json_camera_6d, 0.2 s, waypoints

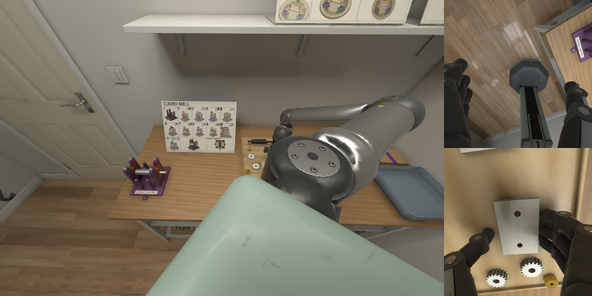R 271 91 832, 0 67 74, -11 73 -67, 62, tips 0 -42 145, 23 38 147, 0 38 147, -23 38 147. L -551 157 304, 0 67 74, 59 -60 54, 126, tips 0 76 145, 23 -74 147, 0 -74 147, -23 -74 147. Base. Head -54 48. Camera 703, 0 -67 -74
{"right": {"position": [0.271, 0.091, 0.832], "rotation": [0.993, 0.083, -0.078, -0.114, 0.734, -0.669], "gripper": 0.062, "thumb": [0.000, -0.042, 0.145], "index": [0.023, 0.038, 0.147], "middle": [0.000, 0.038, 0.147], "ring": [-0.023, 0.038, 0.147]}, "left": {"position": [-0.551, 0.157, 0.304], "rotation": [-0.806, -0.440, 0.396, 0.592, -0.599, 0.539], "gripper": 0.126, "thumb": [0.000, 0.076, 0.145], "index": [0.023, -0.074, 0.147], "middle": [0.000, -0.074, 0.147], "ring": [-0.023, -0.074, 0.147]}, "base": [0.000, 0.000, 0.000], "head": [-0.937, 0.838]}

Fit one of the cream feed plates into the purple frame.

{"right": {"position": [0.271, 0.093, 0.833], "rotation": [0.993, 0.083, -0.079, -0.114, 0.733, -0.670], "gripper": 0.044, "thumb": [0.000, -0.038, 0.145], "index": [0.023, 0.034, 0.147], "middle": [0.000, 0.033, 0.147], "ring": [-0.023, 0.034, 0.147]}, "left": {"position": [-0.551, 0.156, 0.304], "rotation": [-0.806, -0.440, 0.396, 0.592, -0.600, 0.539], "gripper": 0.126, "thumb": [0.000, 0.076, 0.145], "index": [0.023, -0.074, 0.147], "middle": [0.000, -0.074, 0.147], "ring": [-0.023, -0.074, 0.147]}, "base": [0.000, 0.000, 0.000], "head": [-0.937, 0.838]}
